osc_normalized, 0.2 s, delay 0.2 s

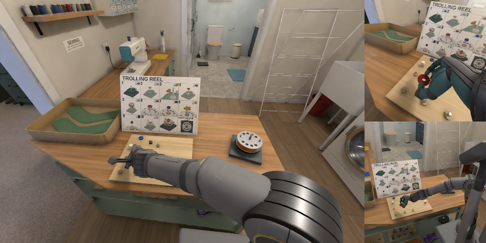R 343 407 83, -2 57 -82, 100 5 0, 14, tips 14 20 91, 14 56 92, 6 37 56. Base. Camera 24 167 566, 76 7 -64, 9 -100 0

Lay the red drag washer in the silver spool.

[0.088, -0.269, 0.029, 0.005, -0.001, -0.155, 1.00, -0.002, 0.008, -0.004, 0.000, -0.006, -0.003, 0.000, 0.000, -0.010, 0.000, 0.000, 0.000]
